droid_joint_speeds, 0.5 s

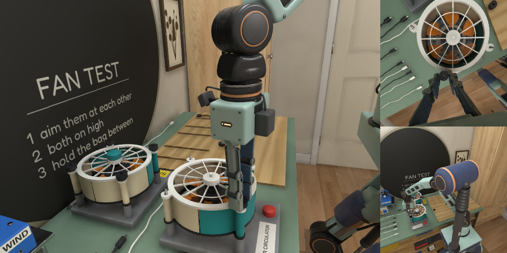R joints -51 30 -7 97 5 53 58, 384 366 159, -1 0 -100, -27 -96 0, 25. Torso joints 355. Base. Camera 321 748 442, 35 -87 -36, -94 -35 -6

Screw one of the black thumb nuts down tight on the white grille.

[-0.39, 0.05, -0.52, 0.01, 0.34, 0.02, 1.94, 1.00, 0.000, 0.000, 0.000, 0.000]
